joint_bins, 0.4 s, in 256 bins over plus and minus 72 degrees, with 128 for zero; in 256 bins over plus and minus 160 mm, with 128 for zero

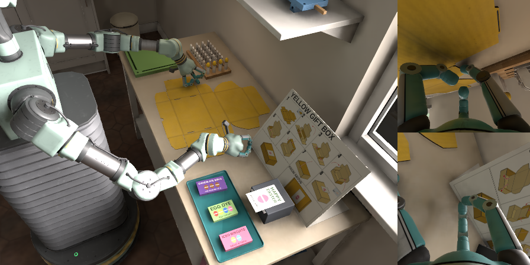R joints 42 33 -40 72 37 -43 97, 741 -309 49, 85 7 -53, 33 -84 42, 65, tips 0 -110 127, 6 0 143, -6 0 143. L joints 65 21 -69 47 81 -59 -61, 743 191 15, 48 -21 -85, 20 97 -12, 9, tips 0 0 147, 16 -9 108, -16 -9 108. Torso joints 322. Base. Camera 189 -956 1036, 30 60 -74, 90 -43 2

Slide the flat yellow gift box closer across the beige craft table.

122 131 131 140 126 122 134 91 128 126 127 128 128 128 128 128 128 124 138 126 151 122 125 145 18 128 128 128 128 128 128 128 128 128 128 128 128 128
